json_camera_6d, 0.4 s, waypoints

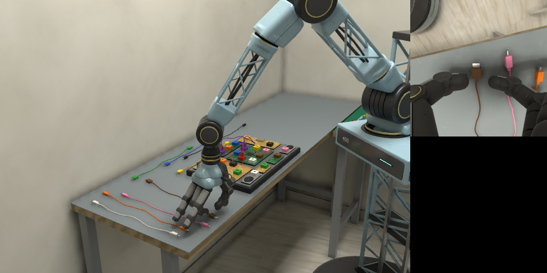R 21 240 1363, 2 93 35, -78 24 -58, 29, tips 0 -27 158, 30 124 158, 0 25 160, -30 119 162. Base. Camera 739, -3 -93 -36
{"arm": {"position": [0.021, 0.240, 1.363], "rotation": [0.630, 0.265, -0.730, -0.776, 0.237, -0.584], "gripper": 0.029, "thumb": [0.000, -0.027, 0.158], "index": [0.030, 0.124, 0.158], "middle": [0.000, 0.025, 0.160], "ring": [-0.030, 0.119, 0.162]}, "base": [0.000, 0.000, 0.000]}

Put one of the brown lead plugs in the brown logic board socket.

{"arm": {"position": [0.023, 0.260, 1.373], "rotation": [0.684, 0.246, -0.686, -0.729, 0.213, -0.651], "gripper": 0.028, "thumb": [0.000, -0.027, 0.158], "index": [0.030, 0.125, 0.157], "middle": [0.000, 0.025, 0.160], "ring": [-0.030, 0.124, 0.156]}, "base": [0.000, 0.000, 0.000]}
